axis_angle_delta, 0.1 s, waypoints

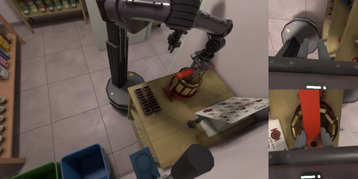R 514 16 1011, -3 -7 -100, -86 50 -1, 34. L 280 214 895, 0 0 -100, 86 -50 0, 22. Base. Camera 481 -615 1618, -25 42 -87, 79 61 6

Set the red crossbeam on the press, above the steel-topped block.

right position: -0.1 0.0 -0.4; rotation: -0.60 0.30 0.74 0.8; gripper: 0.0
left position: 0.0 0.1 0.0
base: 0.0 0.0 0.0
